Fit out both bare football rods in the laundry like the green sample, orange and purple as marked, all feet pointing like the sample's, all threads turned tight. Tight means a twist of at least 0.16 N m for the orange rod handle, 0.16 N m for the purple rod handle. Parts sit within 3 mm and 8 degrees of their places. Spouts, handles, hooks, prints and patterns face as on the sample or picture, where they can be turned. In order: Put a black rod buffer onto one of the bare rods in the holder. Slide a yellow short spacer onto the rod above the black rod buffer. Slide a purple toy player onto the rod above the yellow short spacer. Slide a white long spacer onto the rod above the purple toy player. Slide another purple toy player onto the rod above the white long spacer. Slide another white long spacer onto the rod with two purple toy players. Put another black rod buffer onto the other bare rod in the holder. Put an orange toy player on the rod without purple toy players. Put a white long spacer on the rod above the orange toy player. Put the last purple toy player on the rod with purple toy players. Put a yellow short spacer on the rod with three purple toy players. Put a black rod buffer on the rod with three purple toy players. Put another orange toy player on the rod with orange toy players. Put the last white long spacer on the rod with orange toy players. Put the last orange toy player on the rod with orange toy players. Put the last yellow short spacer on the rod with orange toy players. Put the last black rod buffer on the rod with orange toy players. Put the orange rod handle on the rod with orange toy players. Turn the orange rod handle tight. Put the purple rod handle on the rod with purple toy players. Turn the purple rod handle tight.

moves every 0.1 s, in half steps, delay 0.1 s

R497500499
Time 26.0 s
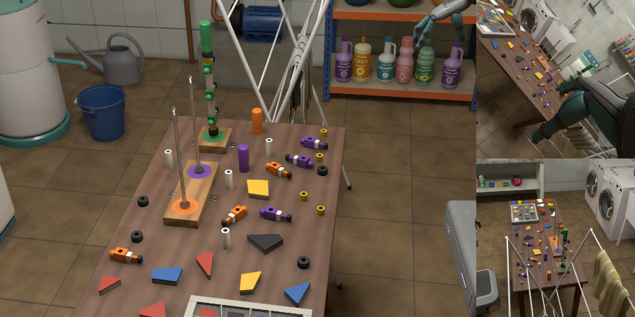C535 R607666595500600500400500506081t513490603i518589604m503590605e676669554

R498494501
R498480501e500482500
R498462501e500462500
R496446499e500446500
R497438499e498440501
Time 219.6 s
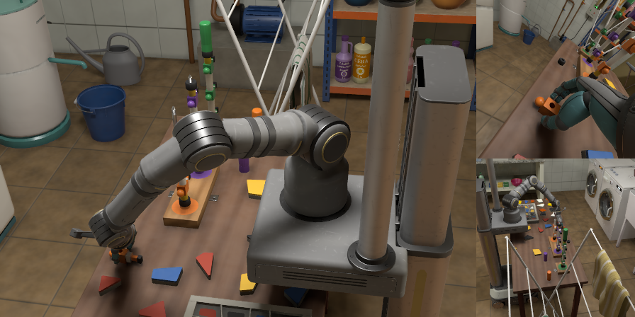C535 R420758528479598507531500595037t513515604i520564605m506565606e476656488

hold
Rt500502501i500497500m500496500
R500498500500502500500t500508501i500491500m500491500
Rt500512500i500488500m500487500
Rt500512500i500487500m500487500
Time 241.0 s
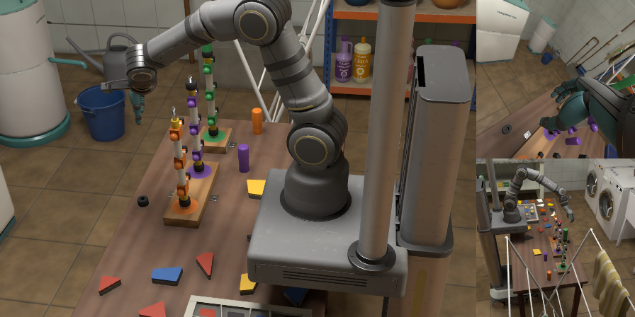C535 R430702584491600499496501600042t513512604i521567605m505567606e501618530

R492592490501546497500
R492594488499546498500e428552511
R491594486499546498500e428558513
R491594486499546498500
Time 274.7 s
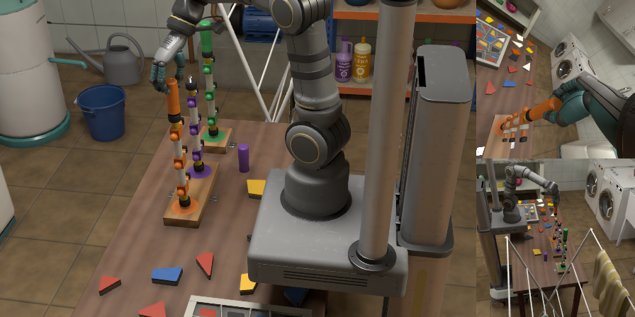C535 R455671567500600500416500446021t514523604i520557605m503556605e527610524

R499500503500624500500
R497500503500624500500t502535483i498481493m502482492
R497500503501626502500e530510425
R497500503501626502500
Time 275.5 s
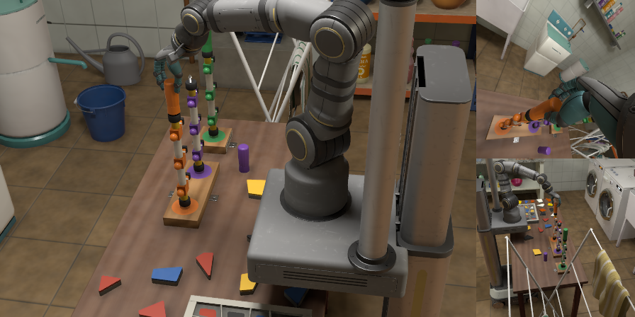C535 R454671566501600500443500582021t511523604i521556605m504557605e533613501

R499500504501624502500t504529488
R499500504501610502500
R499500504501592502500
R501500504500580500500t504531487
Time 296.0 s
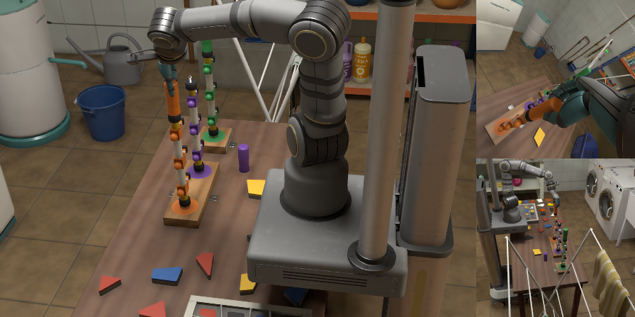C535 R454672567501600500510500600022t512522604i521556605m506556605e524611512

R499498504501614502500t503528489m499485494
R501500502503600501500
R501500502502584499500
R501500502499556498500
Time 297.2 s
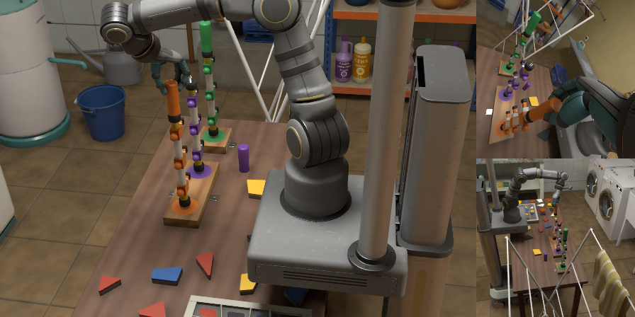C535 R454672567500600500581500558022t511522604i521555605m505556605e512617542

R501500502500490500500t500499500i499501500m500501500
R501500502500478500500t500499500i500502500m500502500
R500500500500456500500t500499499i500502499m500502499
R500498500500430500500t500497500i500504500m500504500
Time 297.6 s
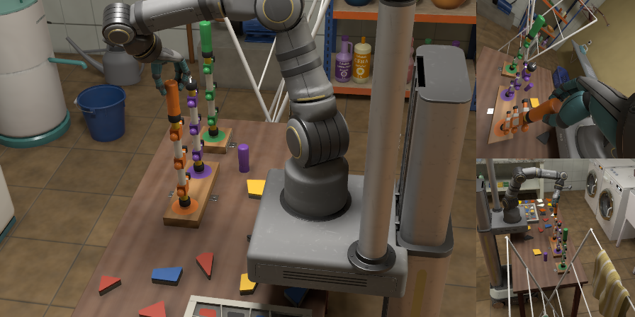C535 R454672567500600500576500565027t511519605i521557605m505558606e513616541

R500498500500410500500t500497500
R500500500500398500500t501498500m500502500
R500502500499390498500t501500500
R498500501500380500500t501501500
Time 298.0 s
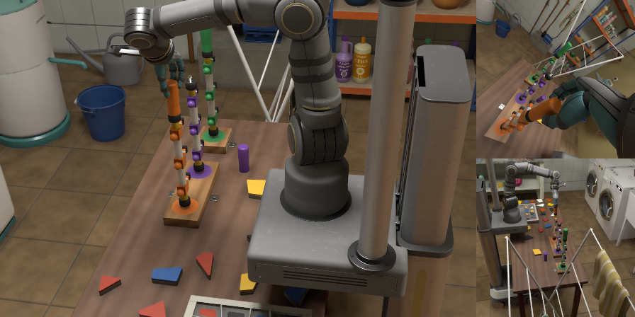C535 R455672567501600499523500597032t512516604i521561605m505561606e523611514

R496496501501374502500
R499494503501370504500
R499494504501368502500
R499496504503368501500
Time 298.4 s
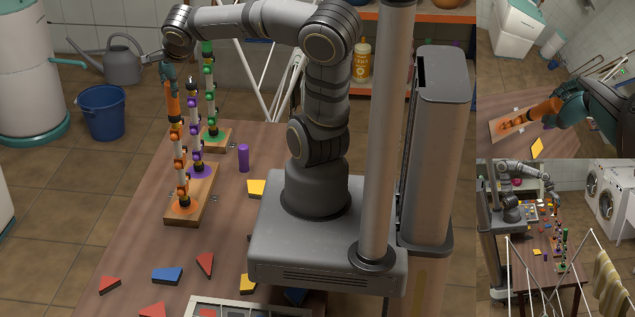C535 R454672566500600499448501585031t512517604i521561605m505561606e535613503

R499498504502368499500
R499502504502368499500
R499502504500368500500
R497500505501368502500
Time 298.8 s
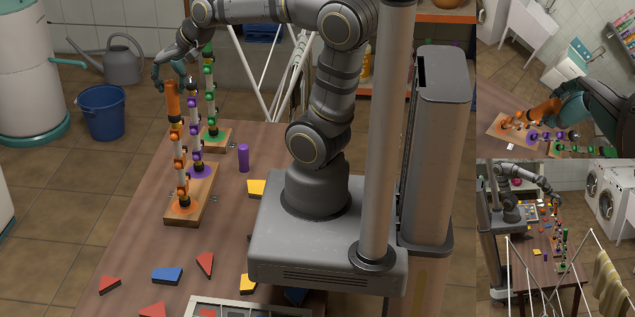C535 R455672566501600500402501521031t512517604i521561605m505561606e540611515

R497500505501368502500
R497500503501368502500
R499500503501368502500
R499500503500368500500
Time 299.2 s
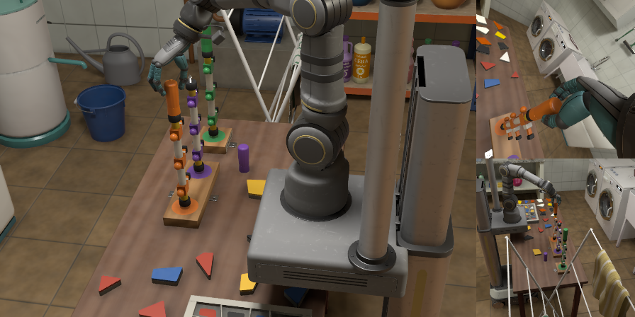C535 R454672567500600500417500444031t512517604i521561605m505561606e525611526

R498500501500368500500
R500500500500368500500
R500500500497378499500
R500500500497398499500
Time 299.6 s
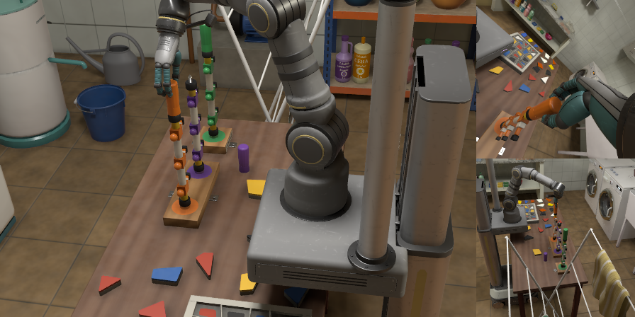C535 R454672567500600501482501402031t512517604i521561605m505561606e507616535

R500500500499428498500
R500500500500460500500
hold
hold
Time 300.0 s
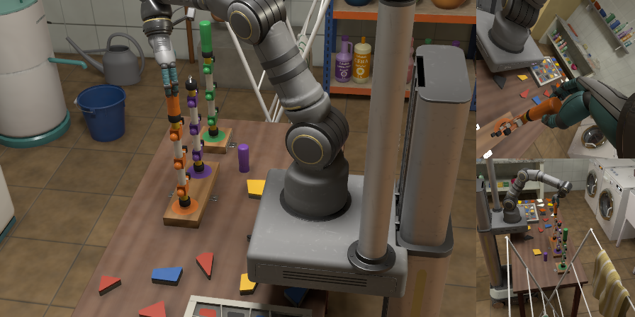C535 R454672567500600500515500401031t512517604i521561605m505561606e502619537

hold
Rt501504500i499495500m500495500
R500500500500502500500t501505500m500494500
R500500500500508500500i500495500
R501500502500516500500t500499500i500499500m500499500
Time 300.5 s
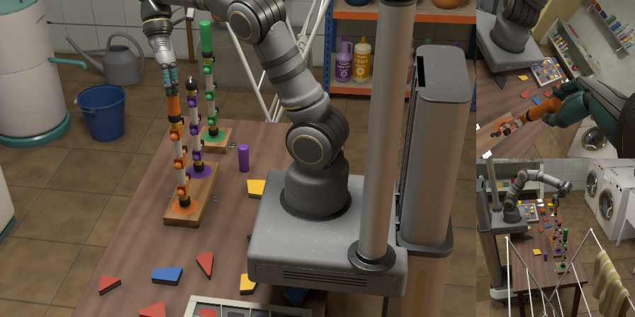C535 R454672567500600500514500401025t513520605i520558606m505558606e502619537

R501500502500532500500t501514496i499492498m500493497
R499500503500552500500t503529489i498486495m499486493
R499500503500580500500t505538482i497480492m499481490
R501498502500604500500t505536483m499481491
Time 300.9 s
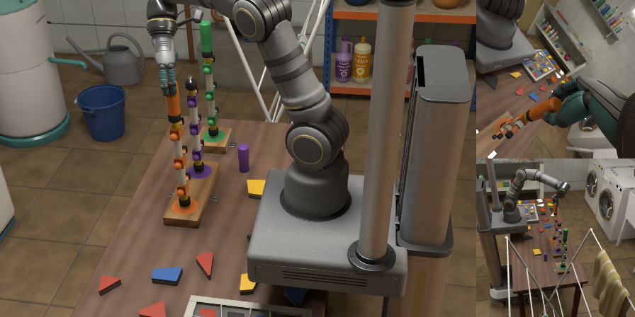C535 R454672567500600500485500401022t513522604i520557605m505557605e507616536

R500498500500618500500i497480493
R500498500500624500500
R500498500500624500500
R498498501500624500500
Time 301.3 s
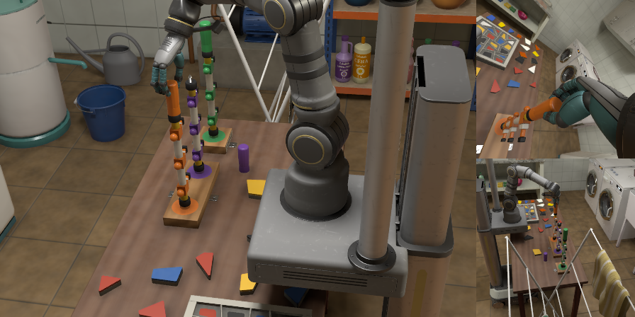C535 R454672567500600500428500430021t513523604i520556605m505557605e518612530

R499500503500624500500
R499500503501624502500
R499500503501624502500
R499498503501624502500e538508431
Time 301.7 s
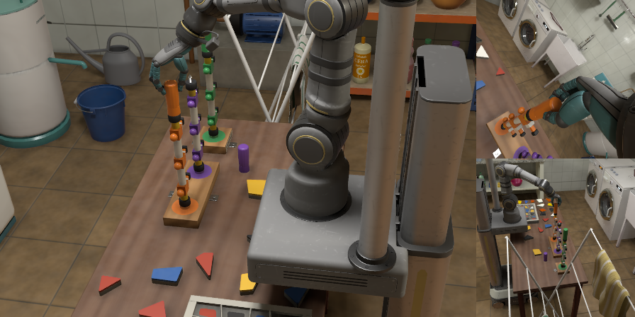C535 R455672567500600500400500509021t513523604i520557605m505556605e539611518

R498498501500624500500
R498498501500624500500
R499500503500626500500
R499500503501626502500
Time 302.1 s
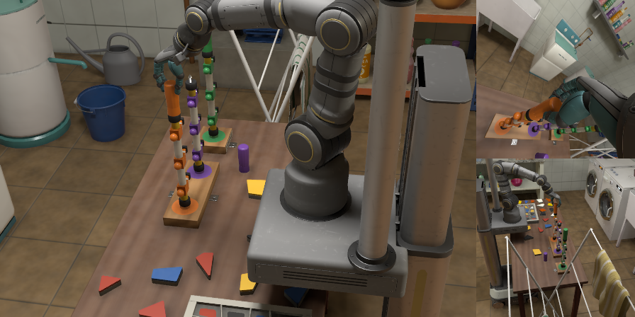C535 R455672567501600500434501575021t513523604i520557605m505556605e538612506

R499500503501626502500
R499500503501626502500t503534483m500482492
R499502503500626500500
R499500503500624500500
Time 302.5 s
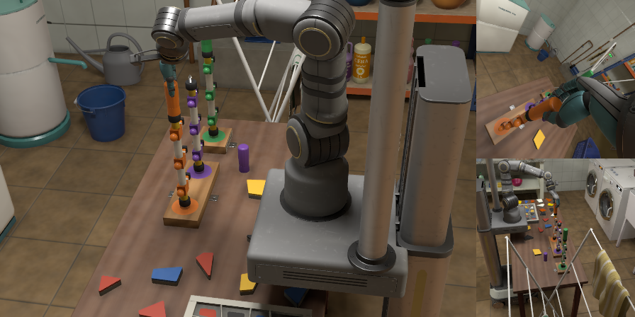C535 R455672567501600500505500600022t513522604i520556605m506556605e526611510

R497498503501624502500
R497498503501622502500t503534484i497481493
R499500503501606502500t503533485i497482493m498483492
R499500503500582500500t504532486i497483494m498484493
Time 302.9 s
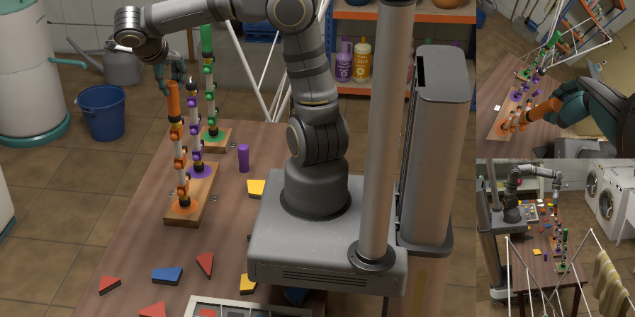C535 R454672567499600500570500571021t510522604i520555605m507557605e515614537

R501500502499548498500t506530487i498485494
R501500502499522498500t506529488i498485495m499485494
Ri498486495
Rt506528489m499486494
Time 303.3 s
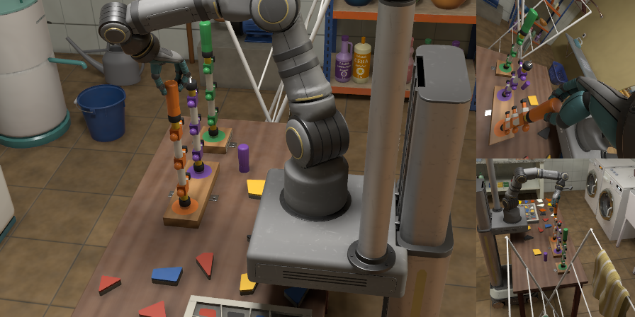C535 R454672567500600501584499554021t511522604i521555605m506556605e511617542

hold
Rt504522493i498490497m499490496
R501500502498498501500t501508498i499497499m500497499
R500500500498496501500t499500500i500501500m501501500
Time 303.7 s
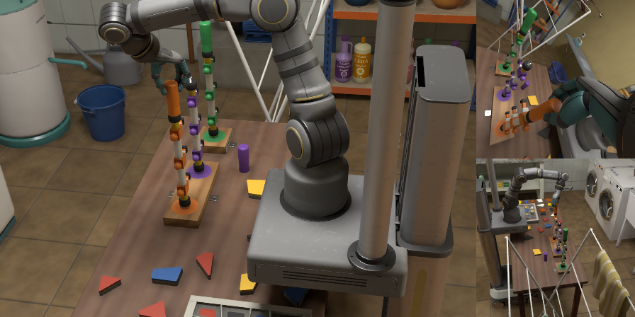C535 R454672567500600501584499554023t511521604i520555605m505556605e511617542

R500500500498486501500t500499500m501502500
R498500501498472501500t500499500i500502500m501502500
R498500501500446500500t500499500i500502500m500503500e533480466
R500500500500422500500t500496500i500505500m500505500
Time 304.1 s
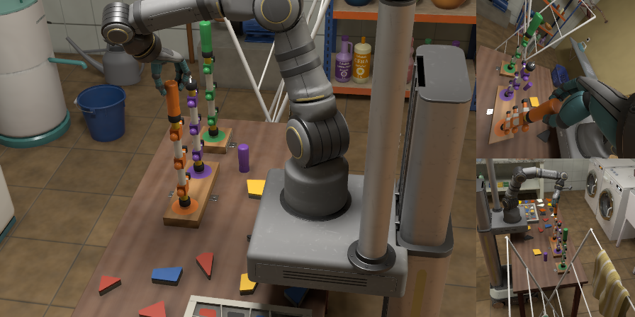C535 R454672567500600500578500563027t511518604i520557605m506558605e512616540

R499500498500402500500t501497500i500503500m500503500
R501502497499388498500t501499500i500502500m500501500
R499502498499382498500t502501500
R499498503502380499500
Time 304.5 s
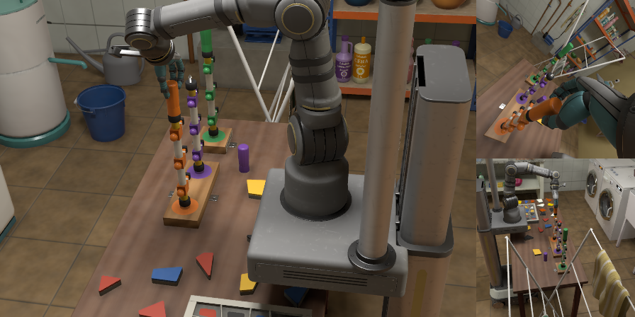C535 R455673566501600499520501598032t512516604i520561605m506561605e523611513

R497494503501380504500
R499494504501378504500
R499496503501378502500
R499498503500378500500
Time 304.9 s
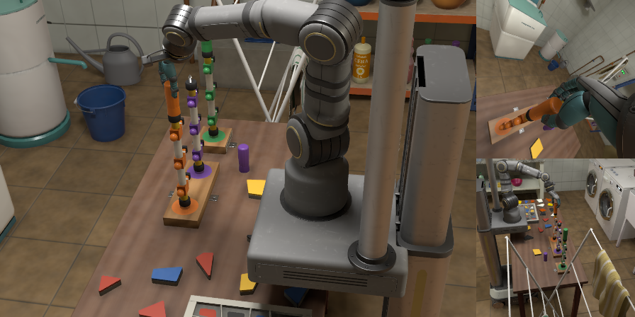C535 R454672566500600499448500586031t513517604i520561605m506561605e535612503

R499500504502380499500
R500500506502380499500
R499502504502380499500
R499500504500378500500
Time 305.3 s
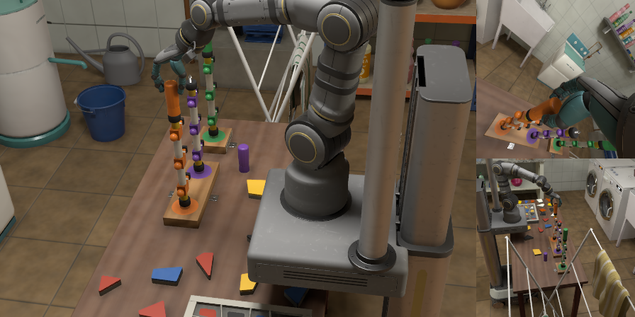C535 R455672567501600500404501529031t513517604i520561605m506561605e540611514

R499500503500378500500
R497498503501378502500
R497500503501378502500
R499500503501380502500
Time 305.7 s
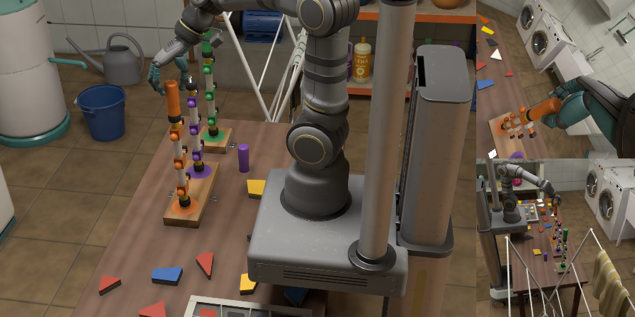C535 R454672567500600500410500456031t513517604i520561605m506561605e528610525

R499500503500380500500
R500500500500382500500
R500502500497398499500
R500502500497420499500
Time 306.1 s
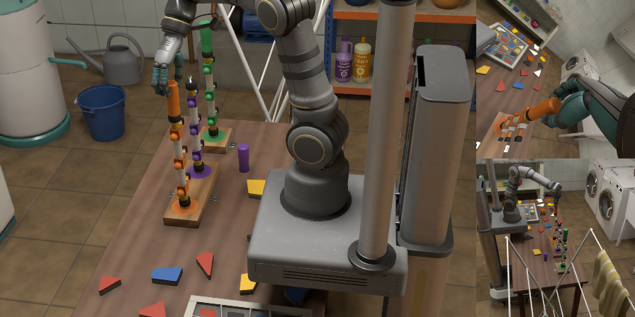C535 R454672567500600501461500408031t513517604i520561605m506561605e511614533

R500500500500452500500
R500500500500478500500
hold
hold
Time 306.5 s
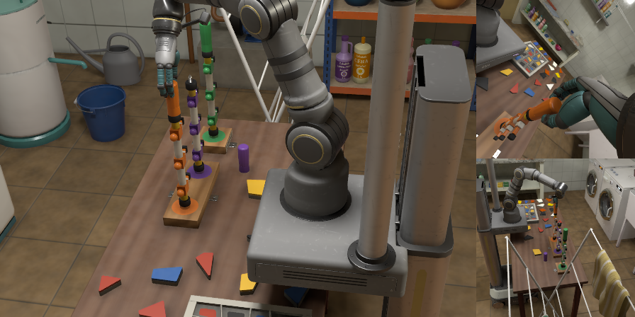C535 R454672567500600500481500402031t513517604i520561605m506561605e507616535

hold
Rt500505500i500495500m500494500
R500500500500504500500
R500500500500508500500t500505500i500495500m500494500
R501498502500516500500t500501500i500499500m500498499
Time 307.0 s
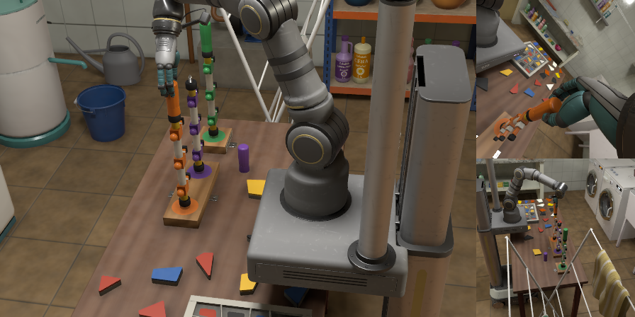C535 R454672567500600500479500402025t513520605i520557606m506558606e508616535

R499500503500532500500t501515496i499493498m499492497
R499500503500552500500t503529489i498486495m499486493
R501500502500578500500t505538482i497480493m499480491
R501498502500600500500t505536482i497481493m499481491
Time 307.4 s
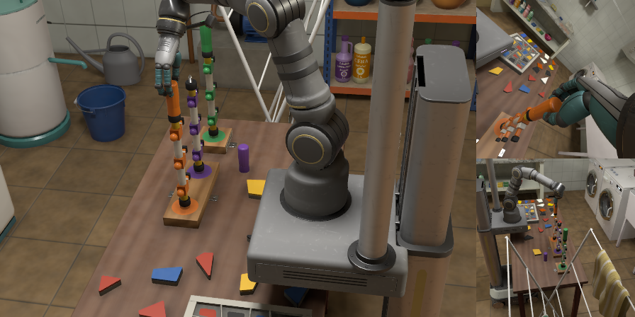C535 R454672567500600500452500412022t513522604i521556605m506557605e513613532

R500498500500612500500t505536482i497480493m499480491
R500498500500618500500
R500498500500618500500
R500500500500618500500
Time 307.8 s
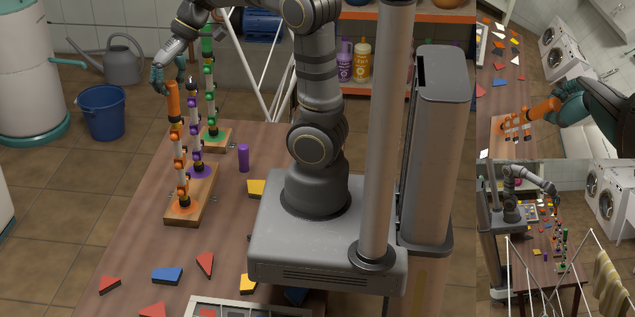C535 R454672567500600500407500464021t510523604i523555605m509557605e530610524

R500500500500618500500t507532485i495484494m495482492
R500500500500616500500t508529488i495486495m495483493e549510438
R498498501503600501500t508527490i495487496m496485494
R499498503503580501500t507525490
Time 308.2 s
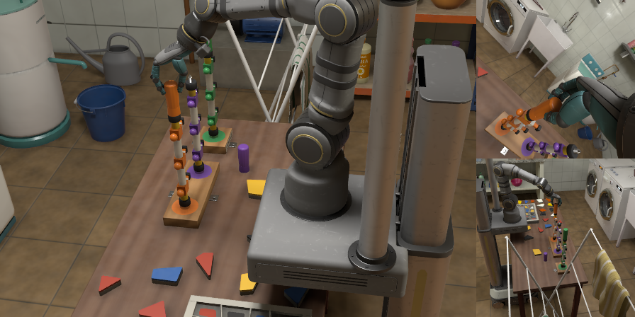C535 R455672567500600500405500532021t513522604i521556605m505556605e541611514

R499498503501548502500t505526490
hold
hold
hold
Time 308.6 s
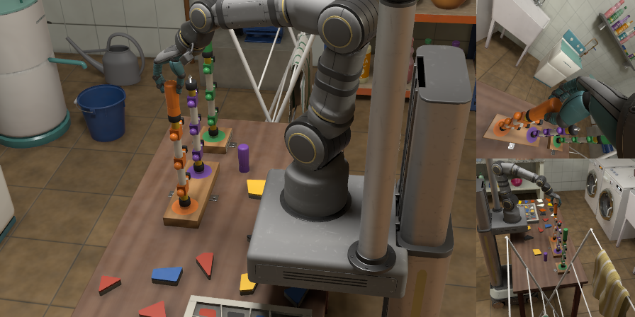C535 R454672567499600500414499551021t510522604i521555605m504556605e541612510

hold
R499500503499526498500t509526490i497487495m500487494
R499500503499550498500
R499500504500562500500
R499498504500556500500t512528489i497486495m500485494
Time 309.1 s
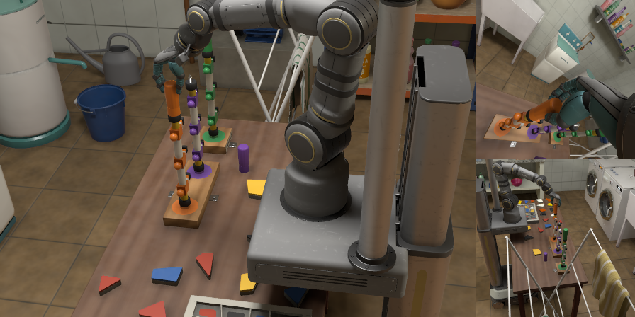C535 R454672566500600500424500565021t507522604i521555605m505557605e539612507

R502498506500538500500t514530487i497486495m499483493
Rt516531487
Rt517530487
Rt518530487
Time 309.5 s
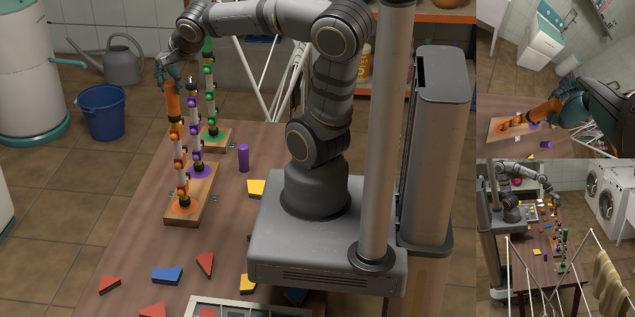C535 R454672566500600501438499579020t505523603i521554605m505557605e537612505

hold
Rt514523492i497490496m500488495
Rt505508499i499497499m500496499
R502496506t500499500i500501500m500501500
R501496504t500499500i500501500
Rt500499500i500502500m500502500
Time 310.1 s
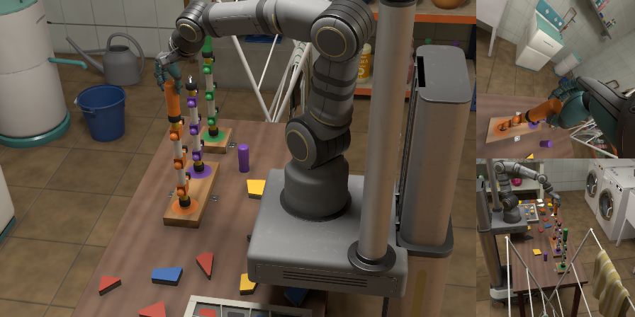C535 R454672567500600501439499579024t505521604i522556605m505557606e537612505

R501496502498502501500t500498500i500502500m500503500
R501494502t502494500i500505500m500506500
R499490503t504489500i500512500m500510500
R498482501t506490500i499511500
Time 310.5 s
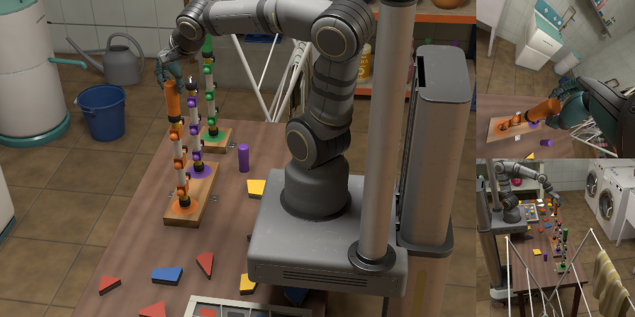C535 R455671567500600500440500580031t506517604i522560605m505562606e537612505

R498470501t505494500i498507500
R501460504
R504456520500496500500t502500500
R512460542500490500500
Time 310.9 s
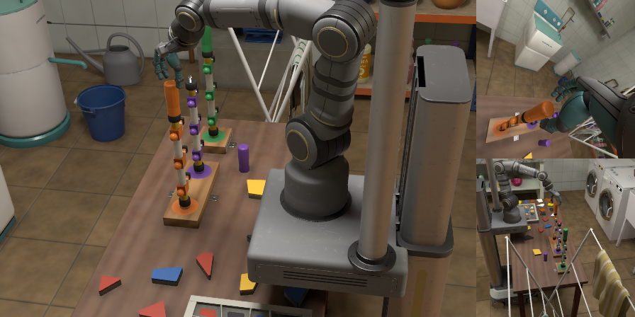C535 R455666567500600500440500580046t511510604i520569605m505569606e538613505

R524480574499482498500
R533504601500478500500t501500501
R540528615500476500500
R542544617502478499500
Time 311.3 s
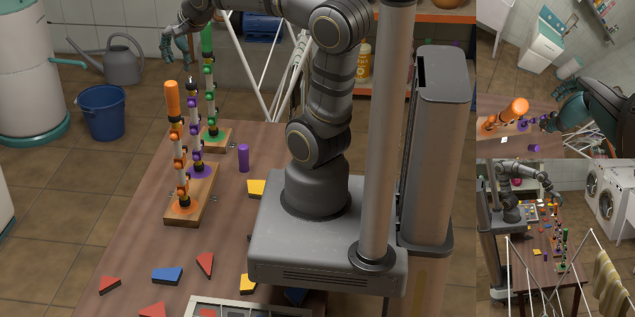C535 R459663580500600500431500573046t512510604i520569605m505569606e537612509

R543556612502480499500
R543566606502482499500
R542578598502484499500
R542586591502486499500
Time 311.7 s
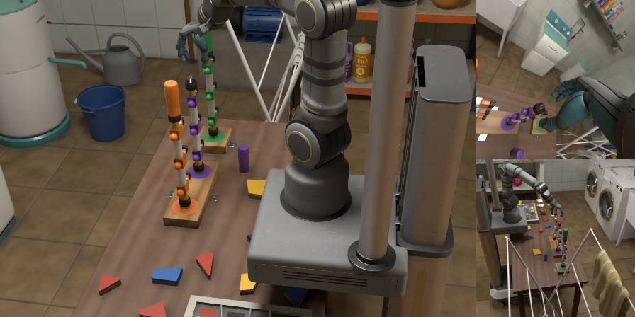C535 R467675602500600500422500563046t513510605i520569605m505569606e529610523

R541596579502488499500
R540602571502490499500
R538610559502488499500
R538614551502488499500
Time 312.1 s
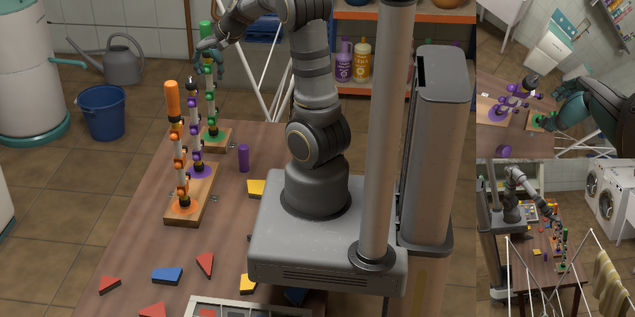C535 R475693615500600500418500557046t513510605i520569605m505569606e521613536

R540618538500484500500
R540620525500482500500e491536583
R543622509500478500500
R544620494500476500500
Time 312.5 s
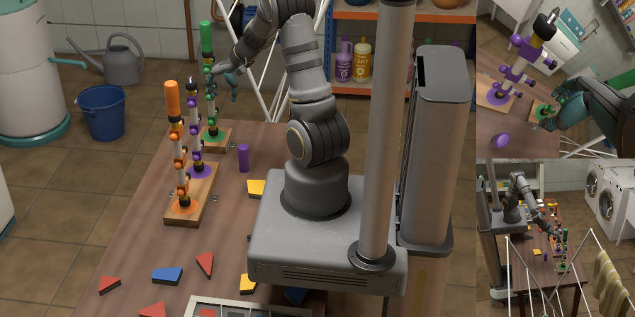C535 R482714621500600500412500548046t513510605i520569605m505569606e518619551

R546614481500474500500
R544602475502476499500
R536582474502480499500
R524558477502484499500
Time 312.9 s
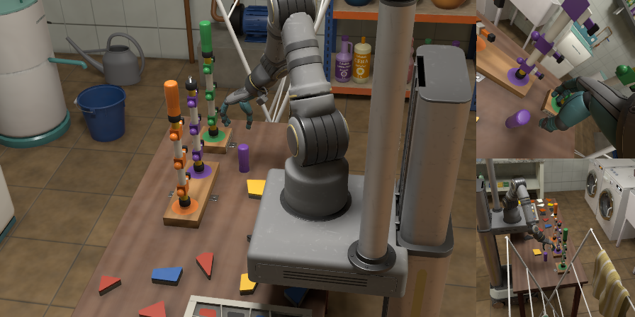C535 R490733617500600500406500535046t513510605i520569605m505569606e520626561

R515532487500490500500
hold
hold
hold
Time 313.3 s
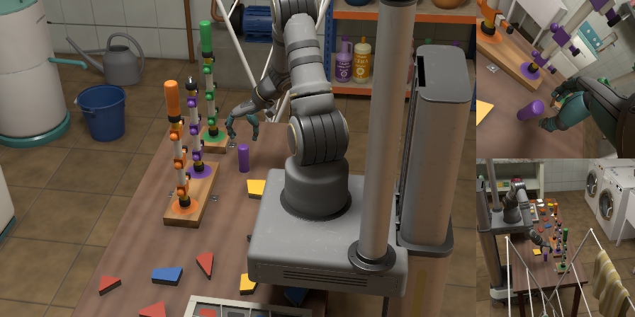C535 R492737615500600500405500531046t513510605i520569605m505569606e521628564

R496520489
R496540480
R495550478
R496540487500498500500
R498524494
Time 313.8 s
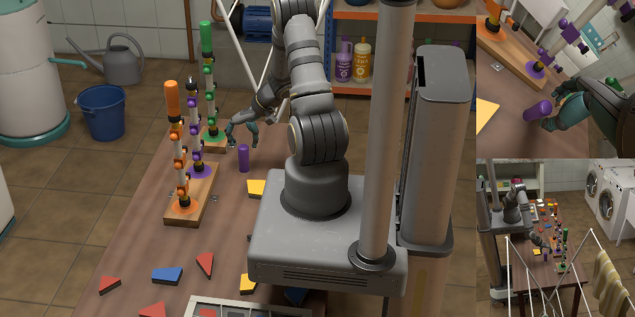C535 R491744613500600500405500531046t513510605i520569605m505569606e521631567

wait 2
R498500501
hold
Rt500502500i500497501m500497500
Rt500508500i500492501m500491500
